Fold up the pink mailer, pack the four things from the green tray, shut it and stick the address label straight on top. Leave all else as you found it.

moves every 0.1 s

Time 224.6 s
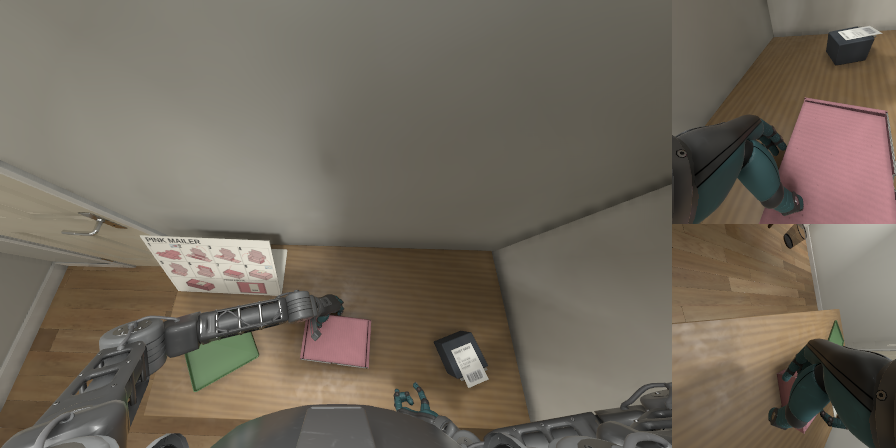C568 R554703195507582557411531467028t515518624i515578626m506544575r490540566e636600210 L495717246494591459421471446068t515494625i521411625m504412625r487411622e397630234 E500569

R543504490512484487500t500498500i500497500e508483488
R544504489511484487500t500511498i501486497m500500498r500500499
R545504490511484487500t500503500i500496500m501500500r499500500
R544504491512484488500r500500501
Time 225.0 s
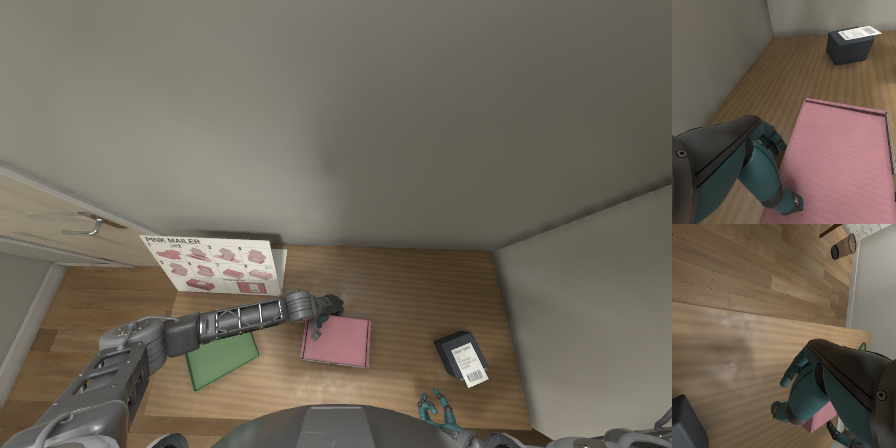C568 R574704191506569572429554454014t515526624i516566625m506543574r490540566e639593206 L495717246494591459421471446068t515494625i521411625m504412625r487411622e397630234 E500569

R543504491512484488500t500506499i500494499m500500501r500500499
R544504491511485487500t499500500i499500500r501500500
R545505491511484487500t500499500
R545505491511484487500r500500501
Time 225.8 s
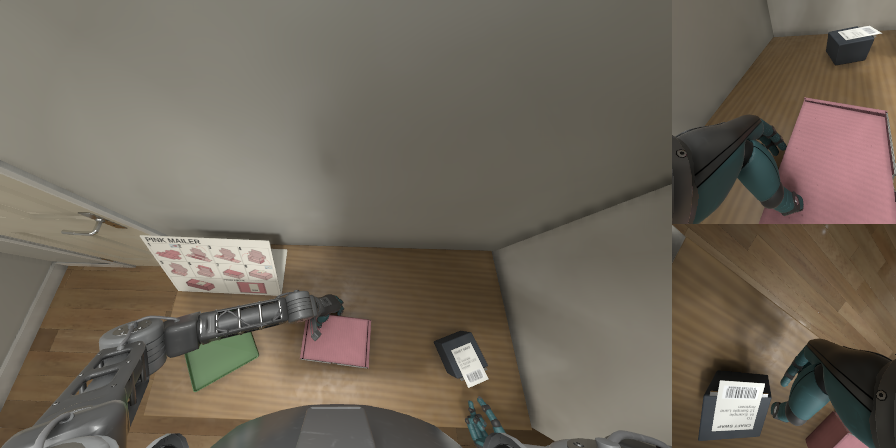C568 R606706184490545589473585454015t515526624i515567625m506543574r490540566e639592202 L495717246494591459421471446068t515494625i521411625m504412625r487411622e397630234 E500569

R537510497511484487500
R531513500512485487500
R521519506511485487500
R512525512511485487500
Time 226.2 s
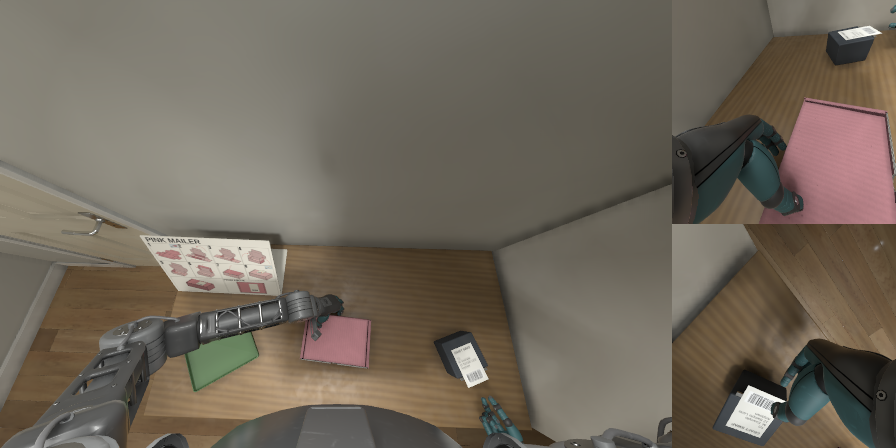C568 R619712185475532591501594467015t515526624i515568625m506543574r490540566e636599200 L495717246494591459421471446068t515494625i521411625m504412625r487411622e397630234 E500569

R504521513508489491500
R501511507504495496500
hold
hold
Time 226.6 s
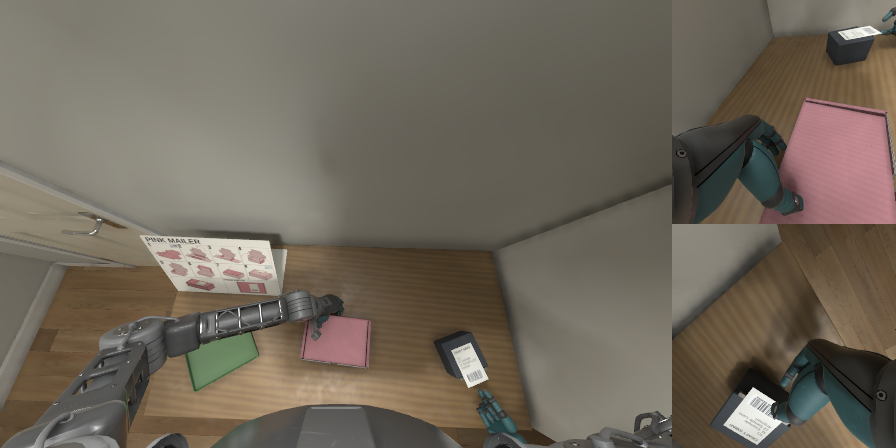C568 R619716188470529591509596473015t515526624i515568625m506543574r490540566e633604200 L495717246494591459421471446068t515494625i521411625m504412625r487411622e397630234 E500569

hold
R498501507t500502500i500498500
R496502515t501508498i501492498m500500499r500500498
R495503520500499500500t500504499i500496499r500500499
R495502518t501510498i501491498m500500498r500500498
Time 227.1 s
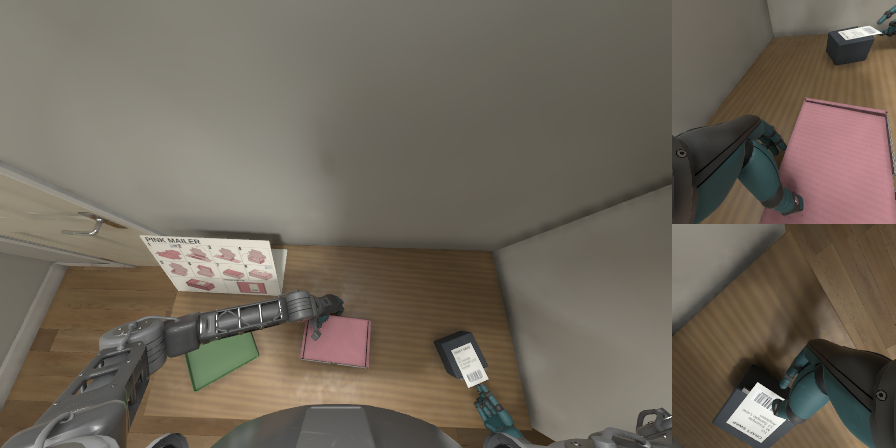C568 R618716191471529591509596472009t516530623i516563624m506543574r490540565e634603201 L495717246494591459421471446068t515494625i521411625m504412625r487411622e397630234 E500569

R497501511t500499501i500501501m500500501r500500501
Rt500504499i500495499m500500499r500500499
R500500501t499494502i499506502m500500501r500500501
R500500500t499495501i499505501m500500501r500500501
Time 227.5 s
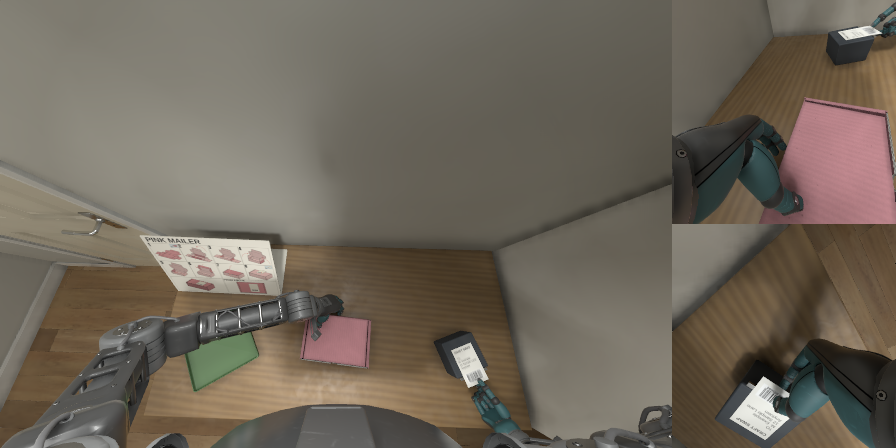C568 R617717195470529591509596472004t516533623i516560624m506543573r490540565e635602202 L495717246494591459421471446068t515494625i521411625m504412625r487411622e397630234 E500569

hold
Rt500505500i500495500
Rt500506500i500495500
Ri500495500
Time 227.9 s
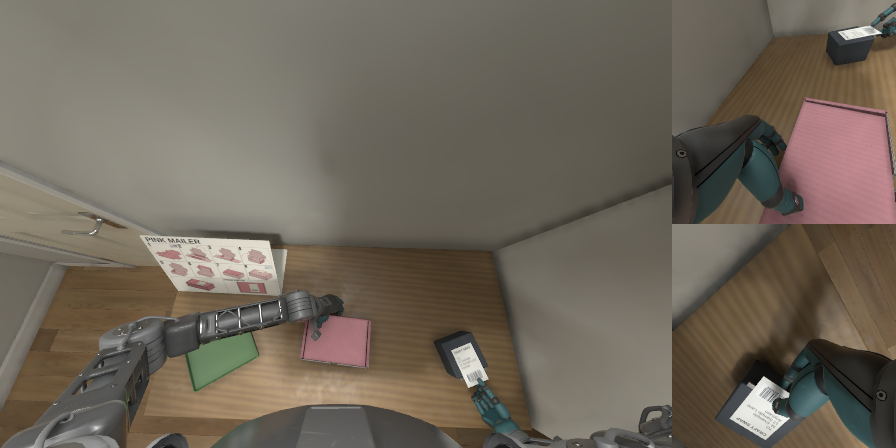C568 R617717195470529591509596472007t515531624i515562626m506543574r490540566e635602202 L495717246494591459421471446068t515494625i521411625m504412625r487411622e397630234 E500569

Rt500504500i501494500
Rt500504500
Rt500504500i501494500
Rt500504500i501494500
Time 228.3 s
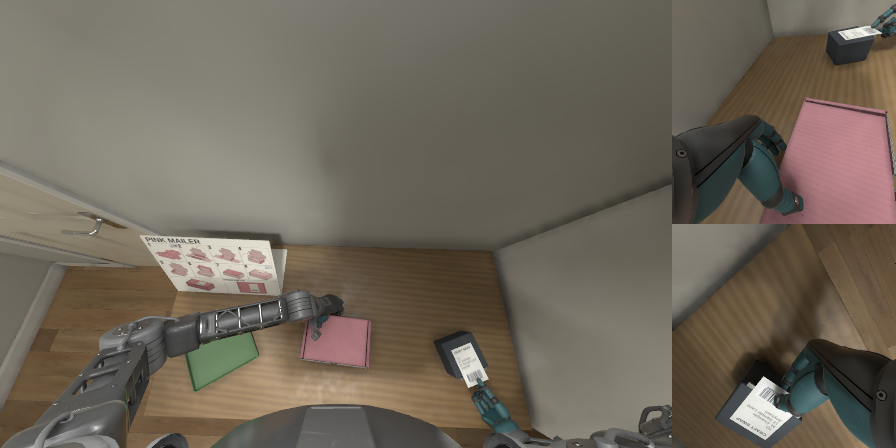C568 R617717195470529591509596472000t515537624i516555626m506543574r490540566e635602202 L495717246494591459421471446068t515494625i521411625m504412625r487411622e397630234 E500569

Rt500504500
Rt500504500
Rt500502499i500497499
Rt501506497i501492497m500500498r500500498
